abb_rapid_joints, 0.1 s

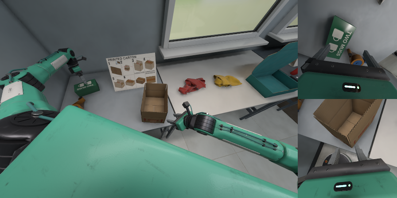R joints 51 44 -86 133 36 -55 32, 396 -21 992, 27 58 -77, 88 -48 -6, 50. L joints 46 69 -51 50 85 -90 -51, 484 756 964, -15 -14 -98, -44 -88 19, 110. Torso joints 787. Base. Camera 121 27 1565, 52 20 -83, 36 -93 0
T_ROB_R: MoveAbsJ [50.9,43.8,-86.5,132.7,35.9,-54.8,32.5], vmax, fine, tool0;
T_ROB_R: g_MoveTo 50.5;
T_ROB_L: MoveAbsJ [45.6,69.4,-50.6,49.9,84.6,-89.6,-51.3], vmax, fine, tool0;
T_ROB_L: g_MoveTo 110.0;
Set_torso [786.7];
Set_base [0.0,0.0,0.0];

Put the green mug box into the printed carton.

T_ROB_R: MoveAbsJ [51.9,38.6,-91.7,136.5,20.2,-65.9,29.8], vmax, fine, tool0;
T_ROB_L: MoveAbsJ [42.1,72.5,-49.7,52.3,84.0,-79.9,-63.4], vmax, fine, tool0;
